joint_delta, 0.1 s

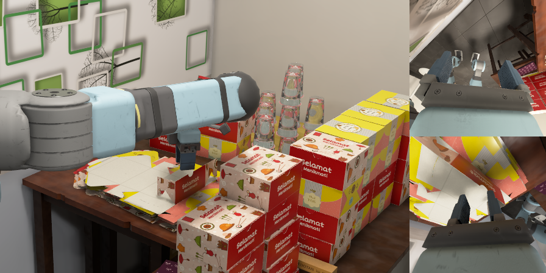R joints 82 55 -103 63 95 -69 93, 676 -590 123, 0 0 -100, -100 -9 0, 37. L joints 57 -10 -42 68 33 -115 49, 655 -70 245, 0 0 -100, 0 -100 0, 94. Torso joints 280. Camera -931 -322 873, 91 -18 -38, -17 -98 5

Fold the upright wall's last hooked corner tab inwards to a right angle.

R492466508401521486229502 L500500501500500500500500
